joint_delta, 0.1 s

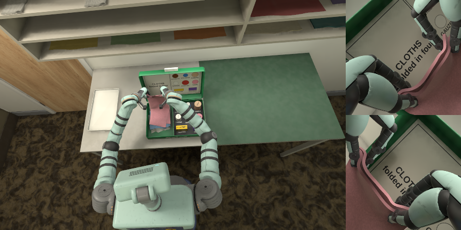R joints 74 25 -30 78 58 -79 50, 692 -26 185, 22 19 -96, 90 33 27, 1, tips 13 28 106, 18 42 105, 4 42 106. L joints 68 23 -18 81 58 -84 42, 693 69 185, 22 -19 -96, -90 33 -28, 0, tips 13 -30 106, 18 -42 105, 5 -42 106. Torso joints 183. Base. Camera 100 -140 1209, 40 5 -92, -4 -100 -7

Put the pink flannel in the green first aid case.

R496495497482486521490499t503535483i496478488m500489494 L495494495485483522492500t504466482i497520489m499511493
